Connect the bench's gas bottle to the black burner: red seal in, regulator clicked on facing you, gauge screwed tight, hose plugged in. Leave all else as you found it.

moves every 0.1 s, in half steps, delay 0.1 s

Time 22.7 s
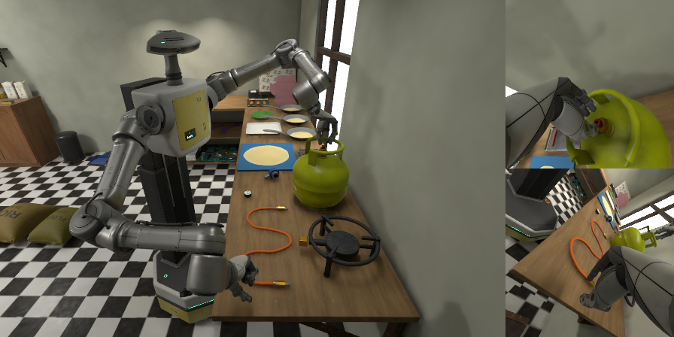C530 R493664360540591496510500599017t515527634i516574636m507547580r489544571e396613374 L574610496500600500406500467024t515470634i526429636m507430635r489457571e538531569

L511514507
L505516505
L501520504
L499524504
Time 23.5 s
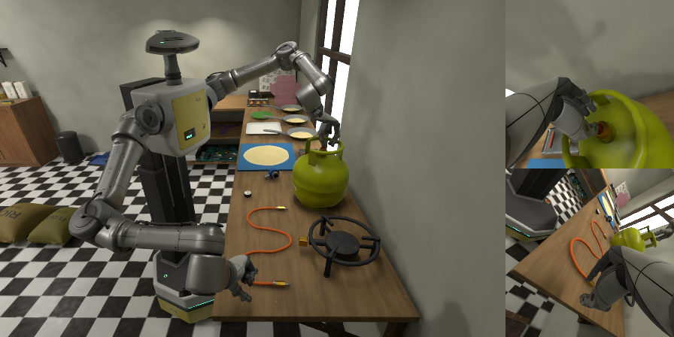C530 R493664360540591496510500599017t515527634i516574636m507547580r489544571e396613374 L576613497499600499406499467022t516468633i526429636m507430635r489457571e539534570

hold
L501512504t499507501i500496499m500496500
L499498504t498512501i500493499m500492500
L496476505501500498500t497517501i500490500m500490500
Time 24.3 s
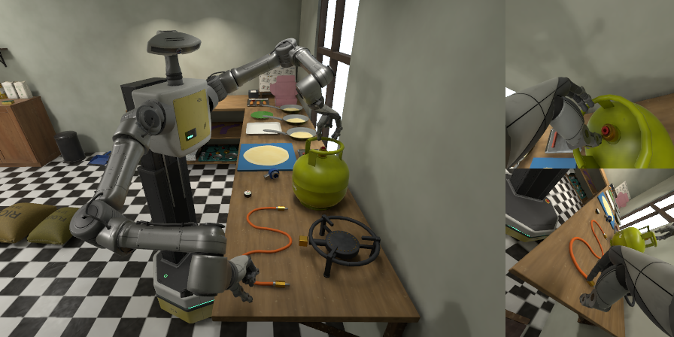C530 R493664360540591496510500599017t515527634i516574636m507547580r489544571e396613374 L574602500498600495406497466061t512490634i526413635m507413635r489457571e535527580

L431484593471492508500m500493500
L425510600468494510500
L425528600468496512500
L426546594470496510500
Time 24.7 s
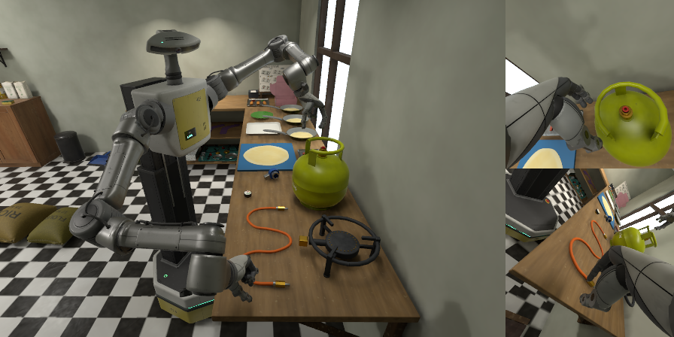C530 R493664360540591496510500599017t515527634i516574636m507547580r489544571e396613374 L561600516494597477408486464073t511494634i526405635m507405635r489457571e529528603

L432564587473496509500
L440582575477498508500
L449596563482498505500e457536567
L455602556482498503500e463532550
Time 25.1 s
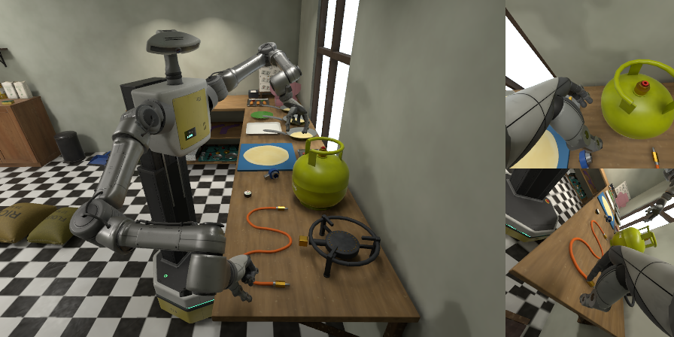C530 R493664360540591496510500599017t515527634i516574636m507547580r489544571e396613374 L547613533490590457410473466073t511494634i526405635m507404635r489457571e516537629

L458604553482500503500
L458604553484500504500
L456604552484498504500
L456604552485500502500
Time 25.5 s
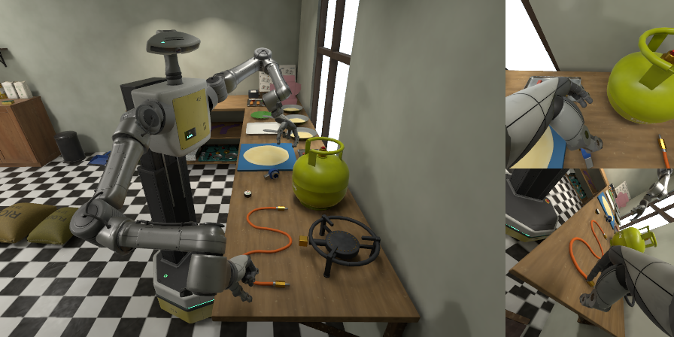C530 R493664360540591496510500599017t515527634i516574636m507547580r489544571e396613374 L538635544488583446411467469073t511494634i526405635m507404635r489457571e509544639

L458604553485500500500
L461602545485500500500
L461600535485500500500
L470590512490500499500e518572501
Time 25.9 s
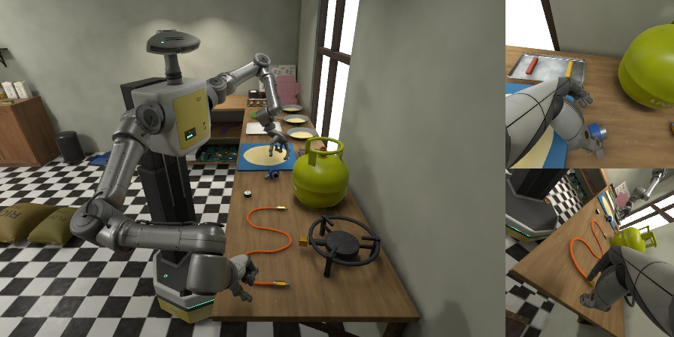C530 R493664360540591496510500599017t515527634i516574636m507547580r489544571e396613374 L529658554486576436411462474073t511494634i526405635m507404635r489457572e506553643

L480570482e522586496
L488550468e518582495
L492532469e514566494
L495518482e509538496
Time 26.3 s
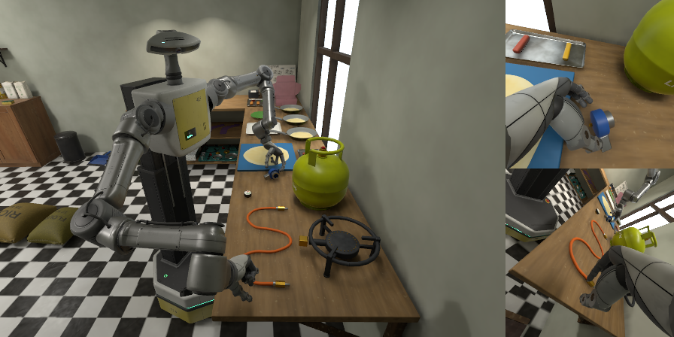C530 R494664360540591496510500599017t515527634i516574636m507547580r489544571e396613374 L524674552486573433411461476073t511494634i526405635m507404635r489457572e510569643

L496508493500500500500e507516498
Le501506498
hold
hold
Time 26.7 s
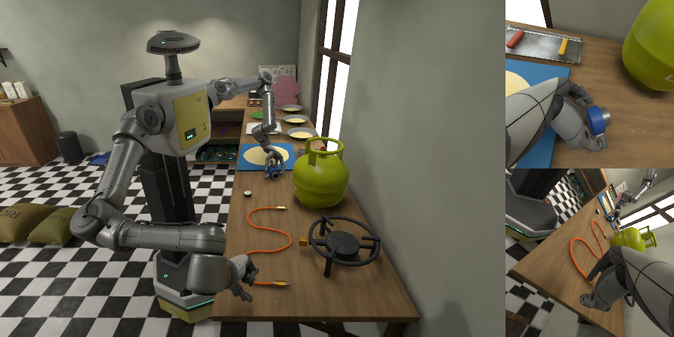C530 R493664360540591496510500599017t515527634i516574636m507547580r489544571e396613374 L523676549486573433411461476073t511494634i526405635m507404635r489457572e510574642

hold
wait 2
L500498500
hold
L498498499
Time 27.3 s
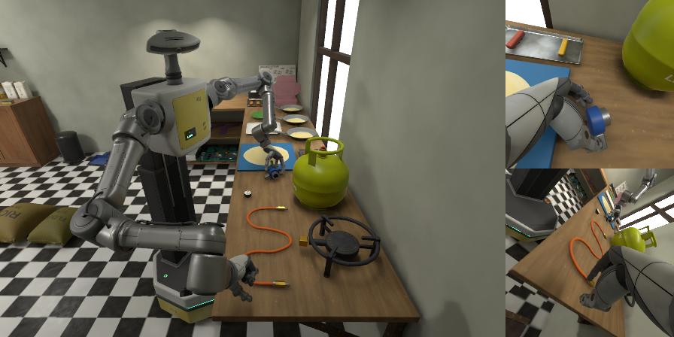C530 R493664360540591496510500599017t515527634i516574636m507547580r489544571e396613374 L524676549486573433411461476073t511494634i526405635m507404635r489457572e510574642

L498498501
hold
Lt500497500i500503500m500502500
L496502499501496498500t501494500i500506500m500505500
L495504496501494498500i500506500m500505500e495524505
L495506496501496498500t501495500i500506500m500505500e492526508
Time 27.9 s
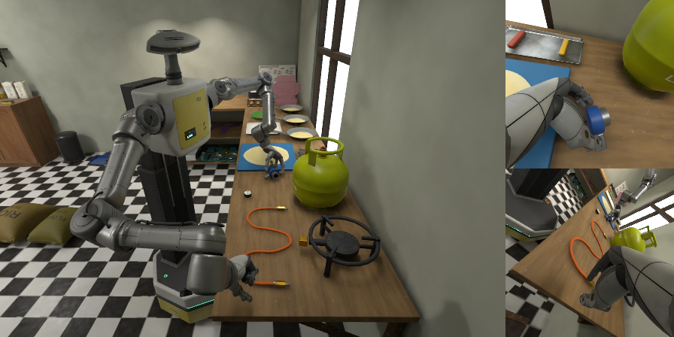C530 R493664360540591496510500599017t515527634i516574636m507547580r489544571e396613374 L523676549488573433411461474065t512490634i526409635m507408635r489457571e511575642

L496504499501496498500t501495500i500505500m500505500e492522506
Li500505500m500505500e495514503
Lt501496500i500505500m500505500
Lt501496500i500499500m500505500e493510502
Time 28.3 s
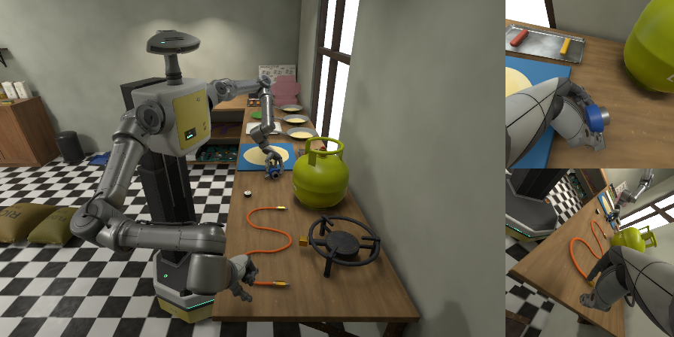C530 R493664360540591496510500599017t515527634i516574636m507547580r489544571e396613374 L523677548490573433412462472054t513485634i526415635m507414635r489457571e509579644

Lt500501500i499500500m500501500
Lt501481497i499509499m500508498r500500498
Lt503463491i498519497m499517495r500500497e495506505
Lt505450482i498525494m499524491r500500497
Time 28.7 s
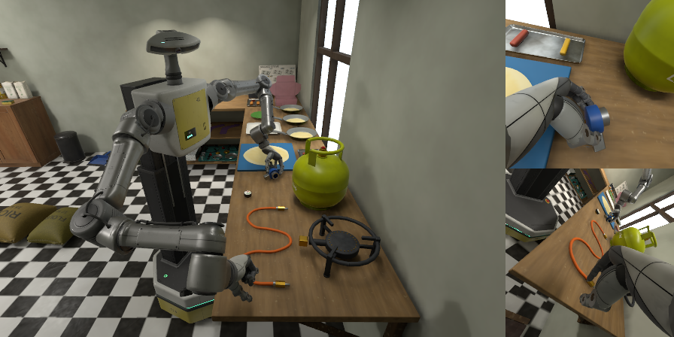C530 R493664360540591496510500599017t515527634i516574636m507547580r489544571e396613374 L523677548490573433412462472051t513483634i525416635m507416635r489457570e508580644

Lt505452483i498525494m499524492r500500497
L498500499t505451481i498527493m500526491r500500497
L498498499502500501500t505451481r500500497
L498486499505500504500t505451481r500500497
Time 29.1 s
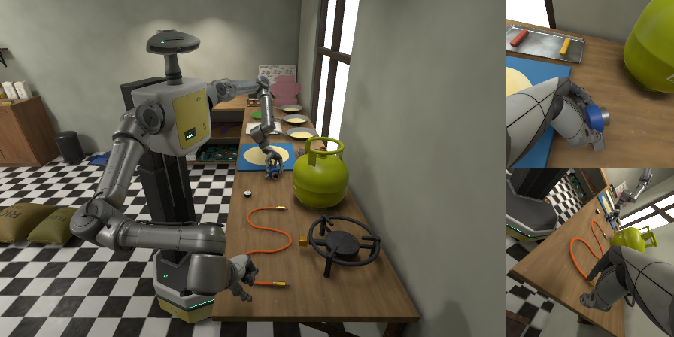C530 R493664360540591496510500599017t515527634i516574636m507547580r489544571e396613374 L523677548490574433412462472049t513481634i526417635m507416635r489457566e507581645

L499472498513502506500t505451481r500499497
L501464496525504509500t505451481r500499497
L504466495537508515500t505451481
L505470489551512518500t505451481r500499498
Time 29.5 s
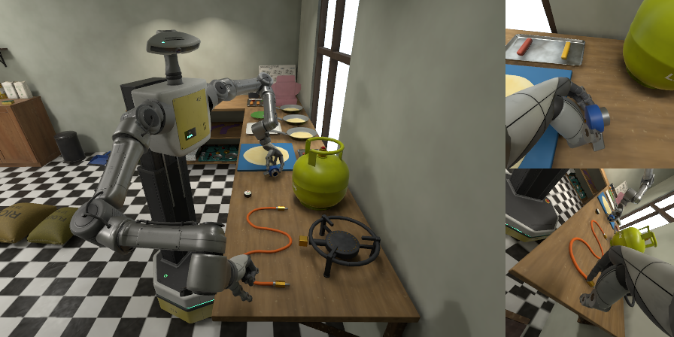C530 R493664360540591496510500599017t515527634i516574636m507547580r489544571e396613374 L523672548485581444413462468049t513481634i527417635m508416635r489456562e510577643

L504476487561516519500t506451481m498526491
L502482484564520516500t506451481r500499499
L500488485561522513500t506451481r499498499
L499494487551520510500t506451481
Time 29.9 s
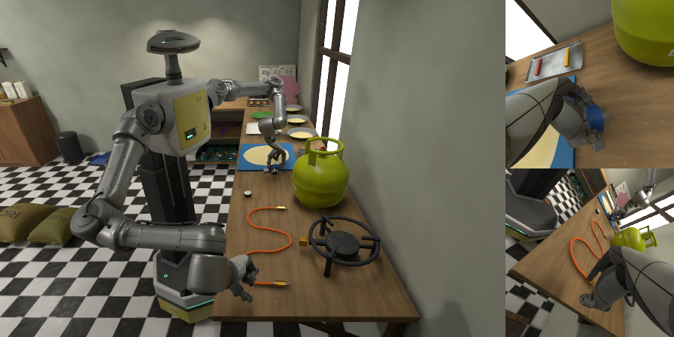C530 R494664360540592496510500599017t515527634i516574636m507547580r489544571e396613374 L523669547470594486414466462049t513481634i526417635m507416635r489455561e525580627

L499500489543516508500t506451481
L498506491538512504500t506451481
L500508494534512503500t506451481e533520418
L500510494532512503500t506451481e531510419
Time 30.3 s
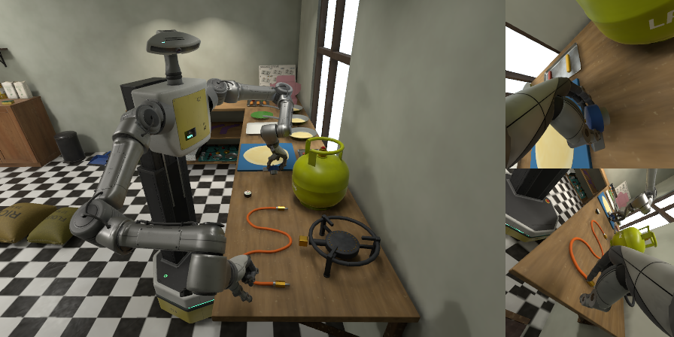C530 R493664360540591496510500599017t515527634i516574636m507547580r489544571e396613374 L523670546465591522411475463049t513481634i526417635m507416635r488453560e537587604

L498510493531512502500t506451481e530498415
L498510493531512502500t506451481e527494410
L500508494531514502500t506451481e523492411
L500508494531514500500t506451481e517494407
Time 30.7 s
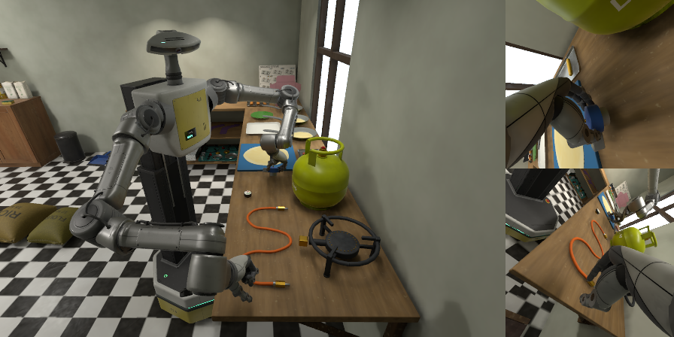C530 R493664360540591496510500599017t515527634i516574636m507547580r489544571e396613374 L523672546466582546408481466049t513481634i526417635m507416635r488453560e543586586

L497510495531512500500t506451481e513496408
L499510496527512501500t506451481e507494413
L499506498522510502500t506451481e504492426
L498502499513506499500t506451481
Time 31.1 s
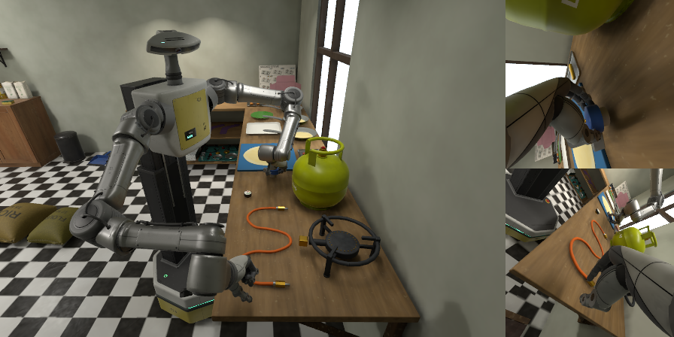C530 R493664360540591496510500599017t515527634i516574636m507547580r489544571e396613374 L523674545470572563405487471049t513481634i526417635m507416635r488453560e545585572

Lt506451481
Lt506451481
Lt506451481
Lt506451481
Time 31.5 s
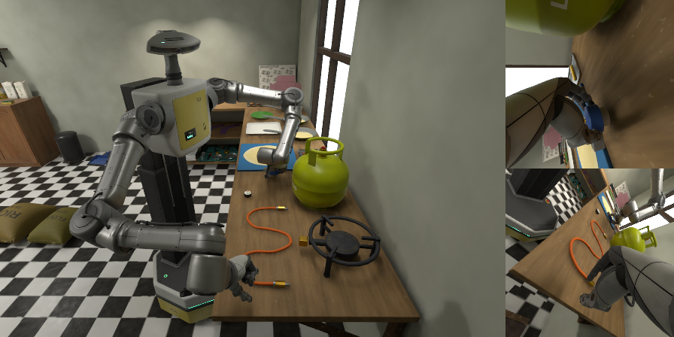C530 R493664360540591496510500599017t515527634i516574636m507547580r489544571e396613374 L523674545472570566405488472049t513481634i526417635m507416635r488453560e545584567

Lt506451481
L499502502t506451481e500496492
L499510502t506451481e500496485
L499512502t506451481e500498485
L499510502t506451481e499496481
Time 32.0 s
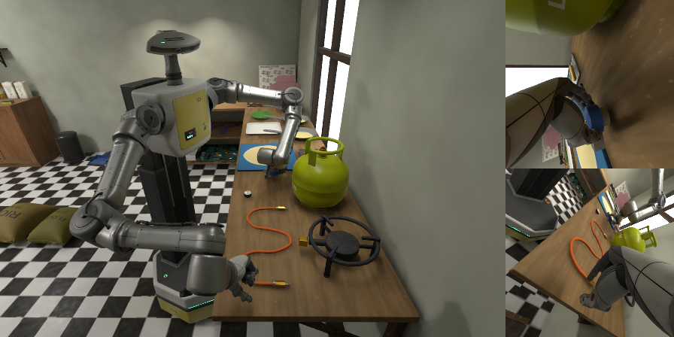C530 R493664360540591496510500599017t515527634i516574636m507547580r489544571e396613374 L523675545472570566405488472049t513481634i526417635m507416635r488453560e545584565

L499506502t506451481e500492484
L499504502t506451481e500490484
L499504504t506451481i497527493m499525492e501492490
Lt506450481
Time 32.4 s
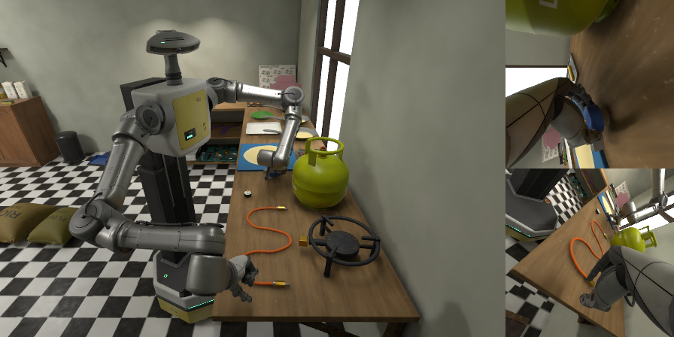C530 R493664360540591496510500599017t515527634i516574636m507547580r489544571e396613374 L523676545472570566405488472049t513482634i526417635m507416635r488453560e545582562

Lt506450481
Lt506450481
Lt506450480
L499498502t506450480
Lt506450481
Lt505450481
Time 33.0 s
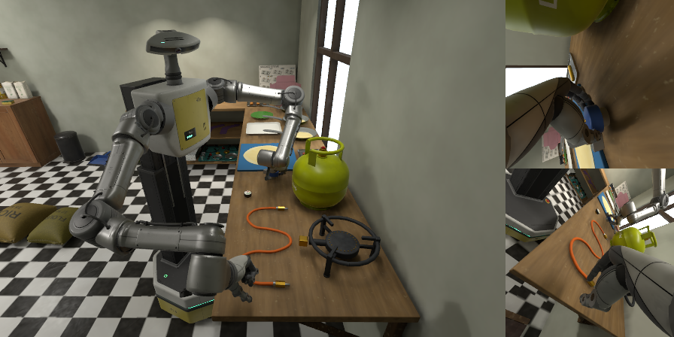C530 R493664360540591496510500599017t515527634i516574636m507547580r489544571e396613374 L523676545472570566405488472049t513482634i526417635m506417635r488453560e545581561

Lt505450480
L499498502t505450480
Lt505450480
Lt505450480
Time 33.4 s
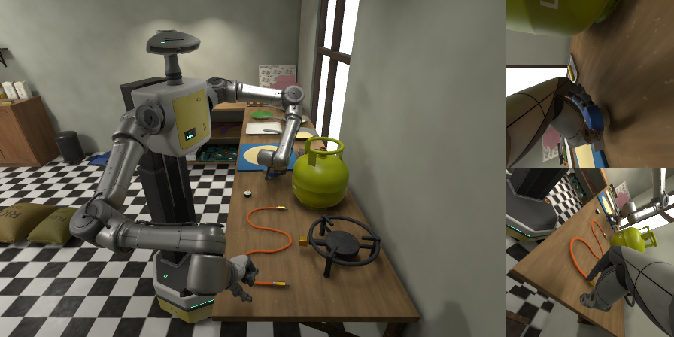C530 R493664360540591496510500599017t515527634i516574636m507547580r489544571e396613374 L523676545472570566405488472049t513482634i526417635m507416635r488453560e545581562

Lt505451480
Lt503463489i498519496m500518495
Lt501489498i499506499m500506499
Lt500501500i500499500m499500500
Lm500499500
Lt500499500i500499500m500499500
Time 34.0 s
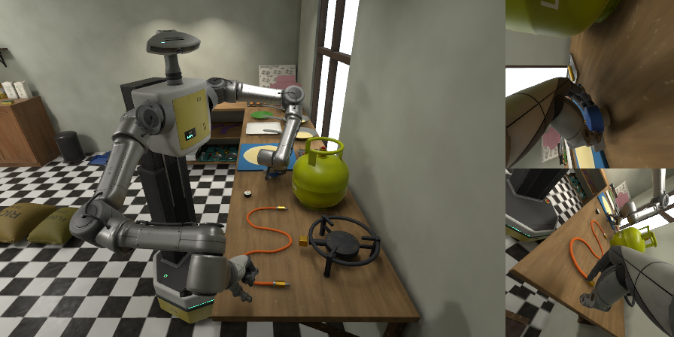C530 R493664360540591496510500599017t515527634i516574636m507547580r489544571e396613374 L523676545472570566405488472053t513485634i526416635m506416635r488453560e545581562

Lt500499500i500499500m500499500
Lt500501500i500496500m500497500
Lt499505500i500493500m500493500r500502504
Lt499509499i500491500m500491500r500501505
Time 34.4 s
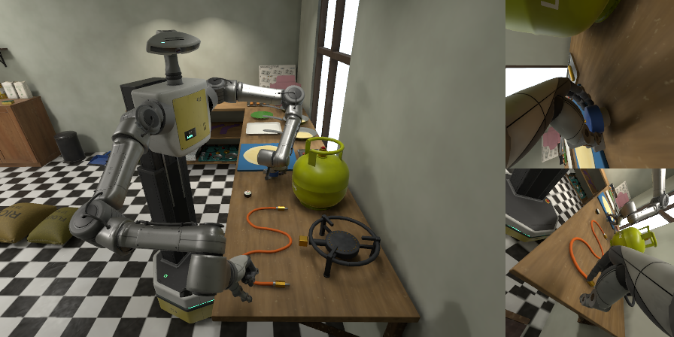C530 R493664360540591496510500599017t515527634i516574636m507547580r489544571e396613374 L523676545472570566405488472057t513486634i526413635m507413635r488453560e545581562

Lt498511499i500490500m500490500r500501506
Lt499507500i500492500m500492500r501501506
Lt500502500i500496500m500496500r501501505
L498500501i499500500m500500499r500501504
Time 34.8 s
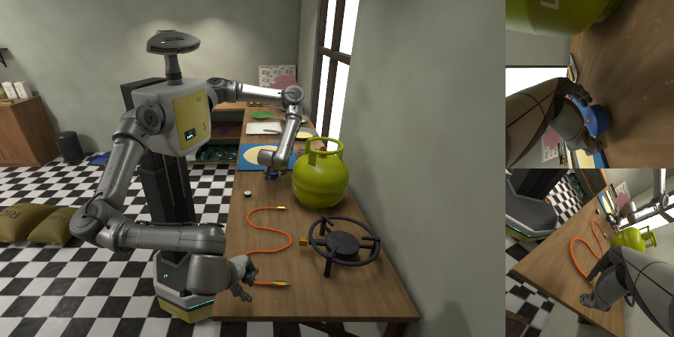C530 R493664360540591496510500599017t515527634i516574636m507547580r489544571e396613374 L523676545472570566405488472080t511497633i526401635m507401636r489455568e545581562

L497504503t500498500i500502500m500502500r500501502e500500494
L497506503i500502500m500502500e500494485
L498502501e500488479
L498498499i500501500e499488481
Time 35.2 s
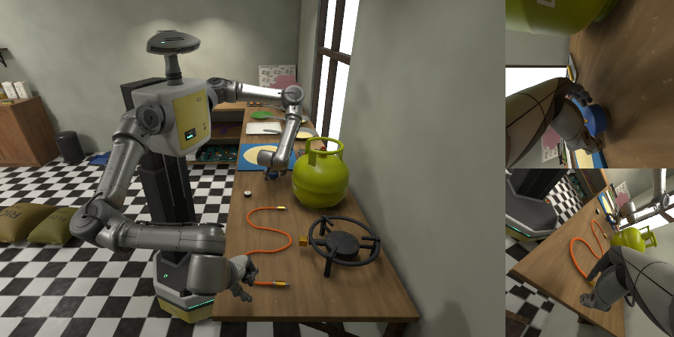C530 R493664360540591496510500599017t515527634i516574636m507547580r489544571e396613374 L523677545472570566405488472076t511495633i526403635m507403635r489456571e545580559

L499496498
hold
L498496501496494499500
L497494503490488497500
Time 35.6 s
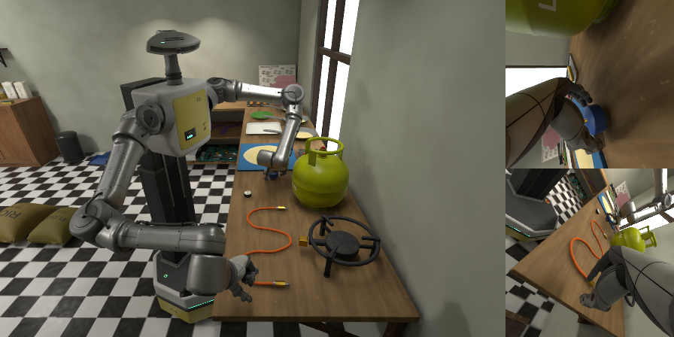C530 R493664360540591496510500599017t515527634i516574636m507547580r489544571e396613374 L523677544471570565405488471076t511495633i526403635m507403635r489456571e545579558

L498492508483480493500
L499490510478472490500
L499486510473462484500
L497484512472456480500
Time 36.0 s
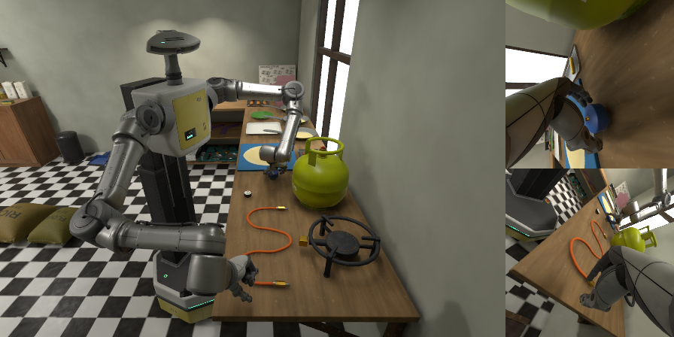C530 R493664360540591496510500599017t515527634i516574636m507547580r489544571e396613374 L522675545466580550411489457076t511495633i526403635m507403635r489456571e546577566

L497484512473454476500
L497490512476454475500
L495496509480458476500
L496500507486460477500
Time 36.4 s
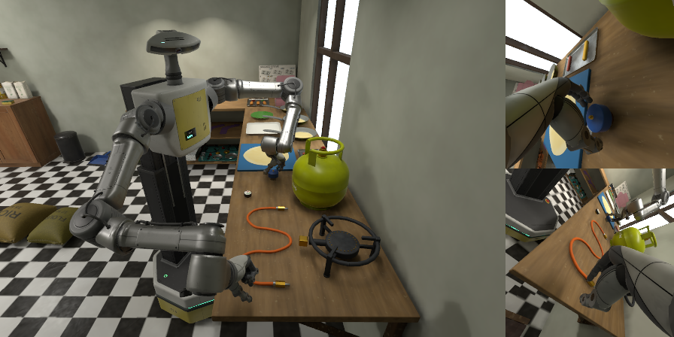C530 R493664360540591496510500599017t515527634i516574636m507547580r489544571e396613374 L522673546470593522428493431076t511495633i526403635m507403635r489456571e545574579

L496502505489462478500
L495506505491464481500
L495506505491464479500
L495506505494464478500
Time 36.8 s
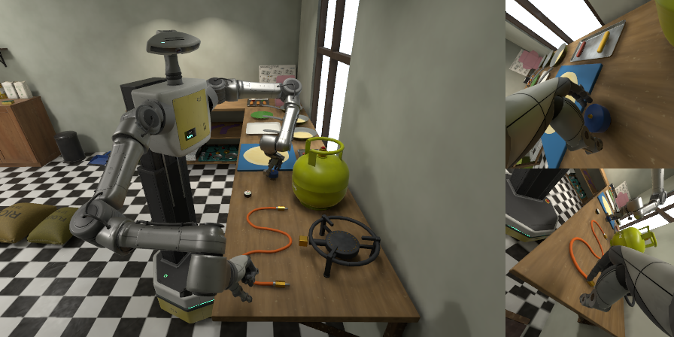C530 R493664360540591496510500599017t515527634i516574636m507547580r489544571e396613374 L522674545481598506450496414076t511495633i526403635m507403635r489456571e544576584

L495506505496464478500
L495504503497468481500
L497504503498474485500
L498504501499480487500
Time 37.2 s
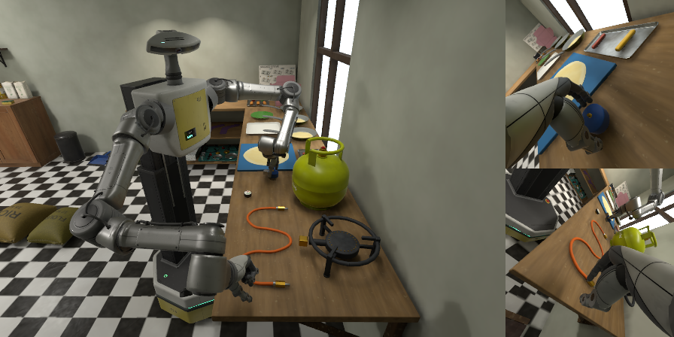C530 R493664360540591496510500599017t515527634i516574636m507547580r489544571e396613374 L521676546496600500472499404076t511495633i526403635m507403635r489456571e544580584

hold
hold
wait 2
L499498504
hold
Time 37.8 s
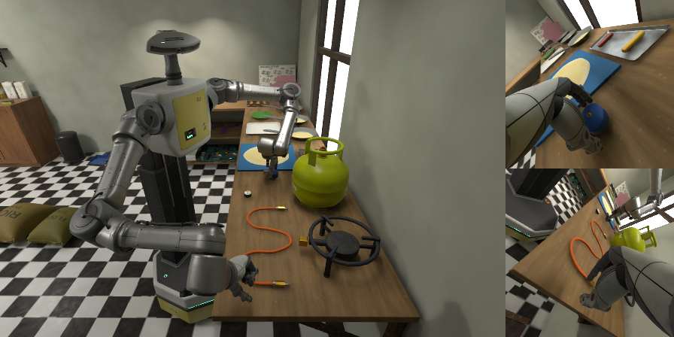C530 R493664360540591496510500599017t515527634i516574636m507547580r489544571e396613374 L521676546500600500479500402076t511495633i526403635m507403635r489456571e544582584

L499500504
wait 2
Lt500498500i500501500
L499502502t501495500i500504500m500504500
L501504502t501494500i500506500m500505500
L501504502500498500500t501494500i500506500m500505500
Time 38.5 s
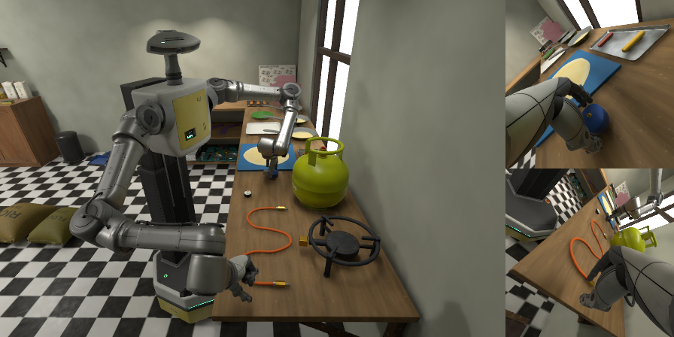C530 R493664360540591496510500599017t515527634i516574636m507547580r489544571e396613374 L521676546500600500479500402072t511493634i526405635m507404635r489456571e544582584

L501502502t501495500i500505500m500505500
Lt501495500i500505500m500505500
Lt501496500i500505500m500505500
Lt501496501i500505500m500505500
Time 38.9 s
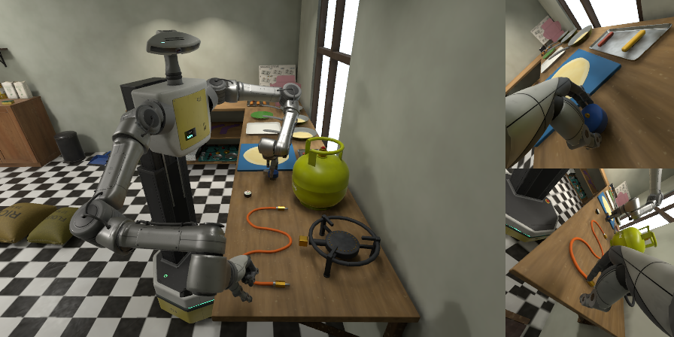C530 R493664360540591496510500599017t515527634i516574636m507547580r489544571e396613374 L522677546500600500480500402058t513486633i526412635m507411635r489456571e544583584

Lt500501500i500505500m500505500
Li500500501m500505500
Lm500505500
Lt501490499i499505499m500504499
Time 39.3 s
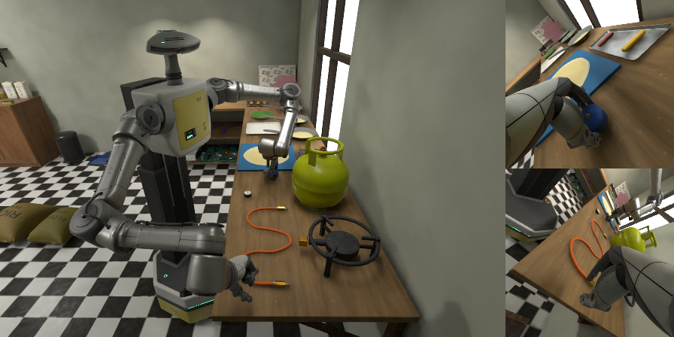C530 R493664360540591496510500599017t515527634i516574636m507547580r489544571e396613374 L522677546500600500479500402054t513486634i526415636m507417636r489456571e544583584

L498500499t502470495i499515497m500513496r500500497
Lt505454486i498523494m499521492
L499496502t505451483i498525494m499524491r500500497
L499484502t505450482i497527493m499526491r500500497
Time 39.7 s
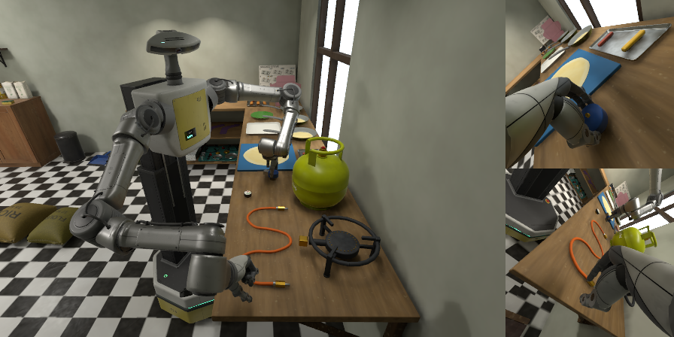C530 R493664360540591496510500599017t515527634i516574636m507547580r489544571e396613374 L522677546500600500479500402049t513483634i526418635m506418635r489456568e544583584

L499468502t505450482r500500497
L502444501t505450482r500500497
L505422495t505450481r500499497
L514404487500496500500t505449481r500499497
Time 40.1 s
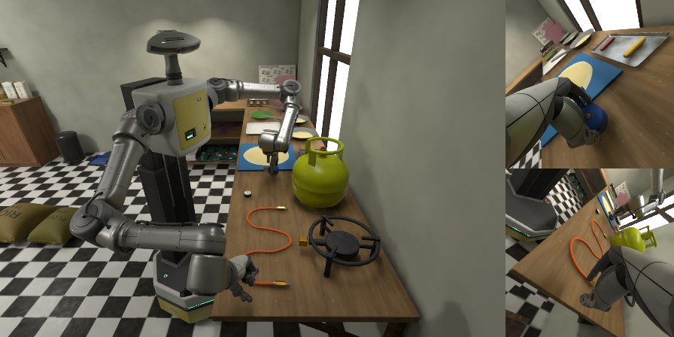C530 R493664360540591496510500599017t515527634i516574636m507547580r489544571e396613374 L522668545500600500479500402048t513483634i525418635m506419635r489456565e544578585

L520394479500494500500t505449481r500499497e500420500
L531388471500494500500t505450481r500499498e497400487
L537386465500492500500t505450481e492392477
L540386461500492500500t505450481r500498499e487396478
